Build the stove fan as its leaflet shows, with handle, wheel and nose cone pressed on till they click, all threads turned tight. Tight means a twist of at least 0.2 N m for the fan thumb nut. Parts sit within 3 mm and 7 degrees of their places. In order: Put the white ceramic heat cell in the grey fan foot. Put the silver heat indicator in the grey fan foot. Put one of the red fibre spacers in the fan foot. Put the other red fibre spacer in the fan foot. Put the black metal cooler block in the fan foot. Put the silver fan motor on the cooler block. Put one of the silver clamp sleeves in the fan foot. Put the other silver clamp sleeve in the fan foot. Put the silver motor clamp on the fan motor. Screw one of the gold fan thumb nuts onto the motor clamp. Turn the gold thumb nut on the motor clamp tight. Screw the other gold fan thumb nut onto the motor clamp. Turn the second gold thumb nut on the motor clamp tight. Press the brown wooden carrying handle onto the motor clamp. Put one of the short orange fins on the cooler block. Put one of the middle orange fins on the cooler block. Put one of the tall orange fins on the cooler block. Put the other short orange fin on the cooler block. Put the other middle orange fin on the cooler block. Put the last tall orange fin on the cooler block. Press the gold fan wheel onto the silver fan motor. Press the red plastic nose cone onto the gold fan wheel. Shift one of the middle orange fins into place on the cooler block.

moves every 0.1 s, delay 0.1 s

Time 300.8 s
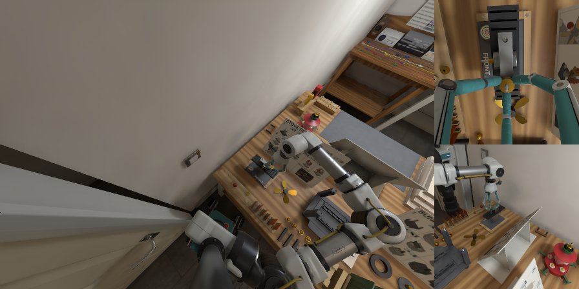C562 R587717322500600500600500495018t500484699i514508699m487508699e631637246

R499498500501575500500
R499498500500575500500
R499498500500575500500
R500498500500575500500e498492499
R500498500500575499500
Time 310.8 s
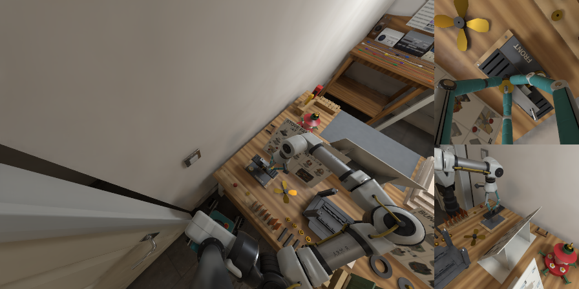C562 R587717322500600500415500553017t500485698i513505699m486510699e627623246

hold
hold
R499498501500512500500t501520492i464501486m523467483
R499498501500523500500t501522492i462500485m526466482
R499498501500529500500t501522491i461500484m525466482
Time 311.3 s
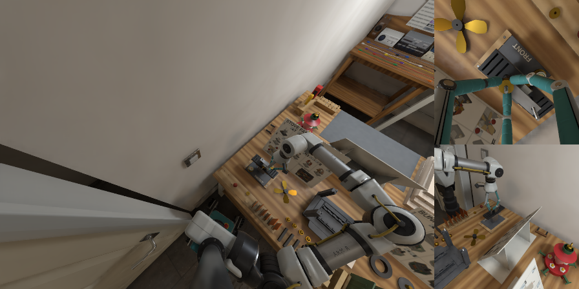C562 R587717322500600500424500565017t500485698i513505699m486509699e627623246

R499498501500528499500t501522492i461501485e497493500
R499498501501520499500t501522492m524465482
Rt501522492
Rt501522492
Rt501522492
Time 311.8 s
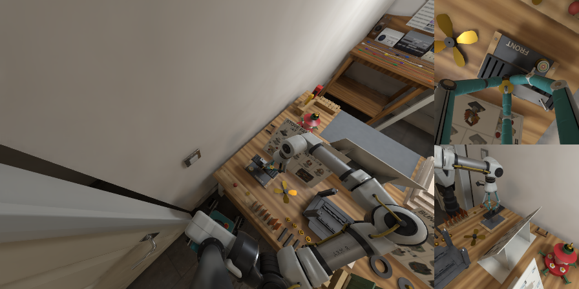C562 R587717322500600500439500579017t500485698i513505699m486509699e626621246

R500498502500502500500
hold
hold
Rt500511496i482496494m515486493
Rt500500501i499500500m500500501
Rt500499500i500501500m499500500
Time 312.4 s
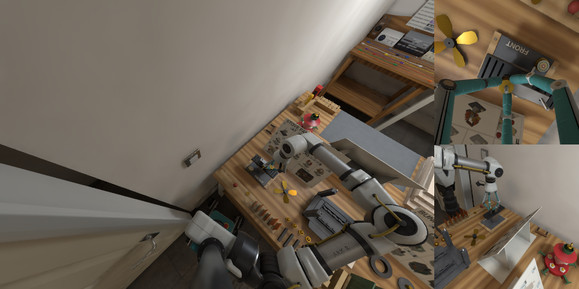C562 R587717322500600500439500580019t500484698i515503699m487510700e626621246

Rt500499500i500503500m497500500
R499499500t500499499i500503499m497500499
Rt500498500m497501500
Rt500494500i504506499m495502500
Rt500494501i504507500
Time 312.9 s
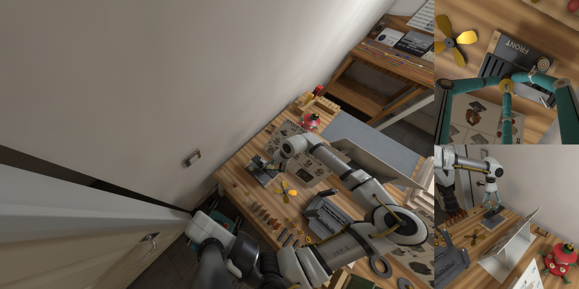C562 R587717322500600500440500580027t500480698i518507699m482511700e626620246

Rt500497501i503506501
Ri501502501
R498497499
R498495499i499499500
R498490500
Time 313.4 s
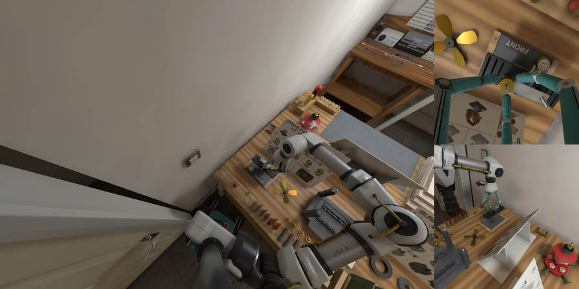C562 R587716322500600500440500580034t500477699i521512700m480512700e626620245

R498486500
R499483500
R499482499
R499484499
hold
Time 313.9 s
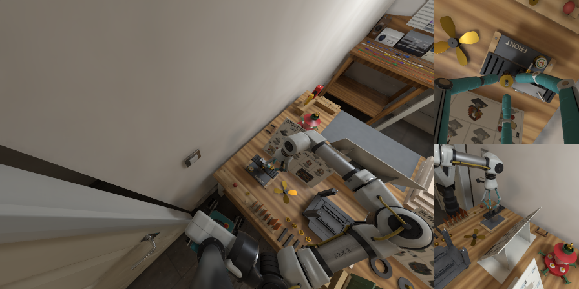C562 R587710322500600500440500580034t500477699i520512700m480512700e625618244

hold
R498498500
hold
hold
R493497495500495500500t500499500
R488497490500488500500
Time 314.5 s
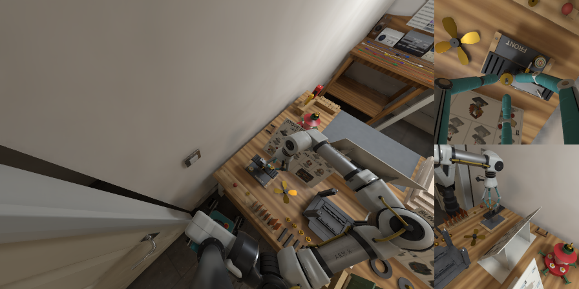C562 R587709322500600500439500579034t500477699i520512700m480512700e625618244

R480501482500474500500
R474507475500460500500
R472513472499447500500e507510495
R472515472500439500500e507513496
R473517474500435500500e506514499
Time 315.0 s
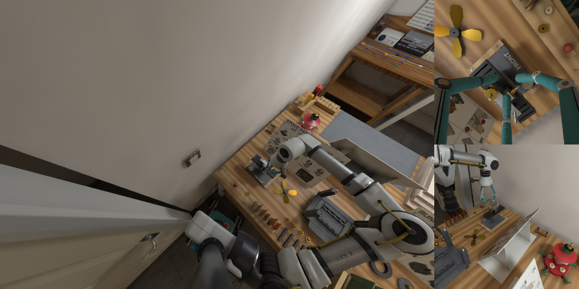C562 R577713312500600501403500525034t500476699i520512700m479512700e627620242

R474518476500434500500e506515500
R476518477499433499500
R477518478499433499500
R477518479499433500500
R478519479500433500500
